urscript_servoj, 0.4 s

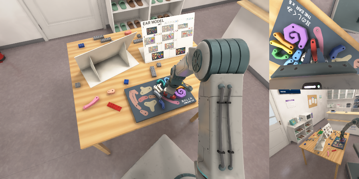R joints -49 50 -5 101 7 29 112, 423 366 46, 0 -1 -100, -95 -31 0, 19. Torso joints 522. Base. Head 48 58. Camera -30 202 789, 35 39 -85, 74 -67 0
servoj([-0.8566, 0.8725, -0.0849, 1.7695, 0.1181, 0.5089, 1.9551])
rq_move(211)
set_torso([0.522])
set_base([0.000, 0.000, 0.0000])
set_head([0.8372, 1.0129])

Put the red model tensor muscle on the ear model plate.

servoj([-0.8557, 0.8950, -0.0828, 1.7648, 0.1214, 0.4901, 1.9528])
rq_move(235)
set_base([0.000, 0.000, 0.0002])
set_head([0.8349, 1.0130])
